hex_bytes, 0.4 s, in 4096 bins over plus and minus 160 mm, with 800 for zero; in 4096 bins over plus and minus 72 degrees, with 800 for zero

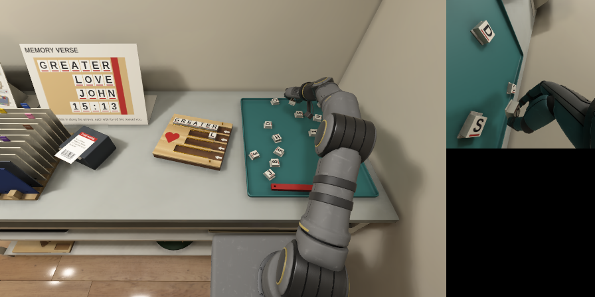R 292 568 689, 35 80 49, -81 0 58, 12, tips 13 21 105, 13 54 105, 6 36 58. Base. Head 0 53. Camera 633, 0 80 61, 100 0 0

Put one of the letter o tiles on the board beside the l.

B9A76E4F274C86B6F0FFF8008008008008008008018017DA800800800800800
